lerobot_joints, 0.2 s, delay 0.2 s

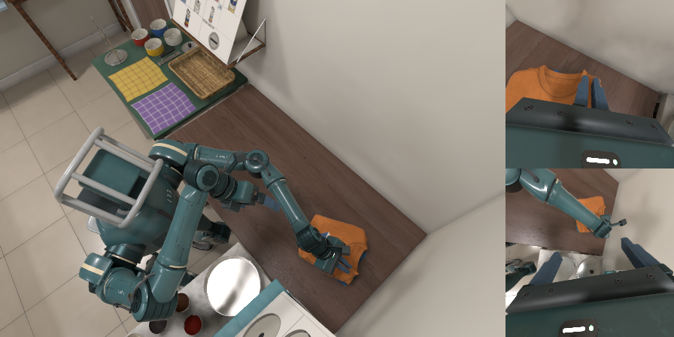R joints 130 2 -72 73 -86 101 165, 428 76 421, 55 15 -82, 83 -3 55, 110. L joints 96 12 -99 56 -115 52 43, 738 61 122, 73 -9 -68, -20 -97 -10, 8. Torso joints 252. Base. Camera 542 -180 1143, -20 44 -88, 94 33 -5
{"right_j1.pos": 130.1, "right_j2.pos": 1.8, "right_j3.pos": -71.9, "right_j4.pos": 73.3, "right_j5.pos": -86.5, "right_j6.pos": 101.0, "right_j7.pos": 165.3, "right_grip.pos": 100, "left_j1.pos": 96.0, "left_j2.pos": 11.6, "left_j3.pos": -99.0, "left_j4.pos": 56.2, "left_j5.pos": -115.4, "left_j6.pos": 51.5, "left_j7.pos": 42.8, "left_grip.pos": 7, "t1.pos": 252.2, "forward.pos": 0.0, "left.pos": 0.0, "turn_left.pos": 0.0}

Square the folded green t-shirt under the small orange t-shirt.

{"right_j1.pos": 130.1, "right_j2.pos": 1.8, "right_j3.pos": -71.9, "right_j4.pos": 73.3, "right_j5.pos": -86.5, "right_j6.pos": 101.0, "right_j7.pos": 165.4, "right_grip.pos": 100, "left_j1.pos": 95.0, "left_j2.pos": 17.7, "left_j3.pos": -96.5, "left_j4.pos": 57.7, "left_j5.pos": -111.4, "left_j6.pos": 49.1, "left_j7.pos": 38.3, "left_grip.pos": 8, "t1.pos": 252.2, "forward.pos": 0.0, "left.pos": 0.0, "turn_left.pos": 0.0}
